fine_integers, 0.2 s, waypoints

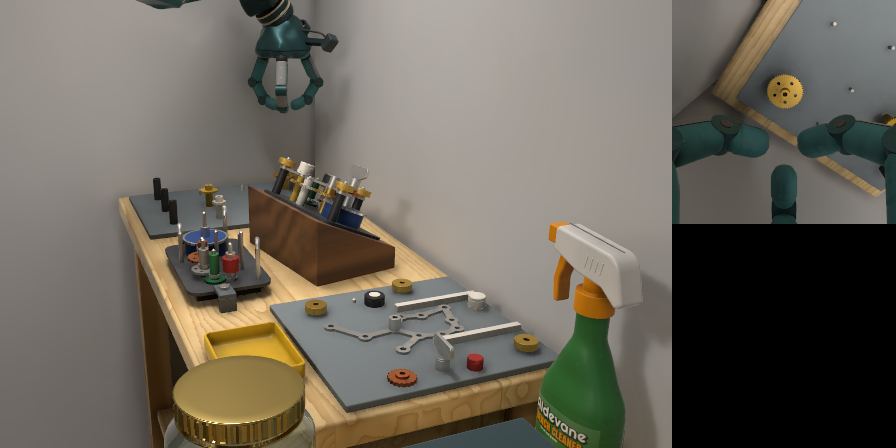R 692 -46 147, 0 0 -100, -85 52 0, 23, tips 0 -20 136, 17 10 137, -17 10 137. Base. Camera -384 -744 379, 83 46 -32, 49 -87 1
69152,-4622,14698,-15325,27378,-44,2303,0,-2015,13646,1671,965,13666,-1732,1000,13695,0,0,0

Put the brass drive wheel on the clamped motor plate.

69159,-4622,13488,-15319,27376,-43,2310,0,-2026,13648,1670,991,13660,-1731,1026,13689,-7,0,1
